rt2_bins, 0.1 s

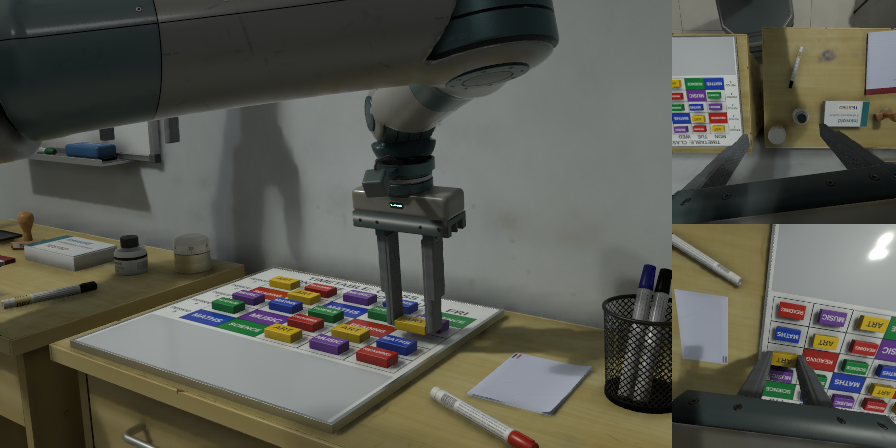R 625 -415 789, 10 -1 -99, 12 99 0, 43. L 723 107 993, 0 0 -100, 0 100 0, 128. Base. Camera -201 -762 1107, 86 47 -22, 48 -88 -3

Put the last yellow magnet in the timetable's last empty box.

0 128 128 126 128 128 128 174 128 128 128 128 128 128 0 128 128 128
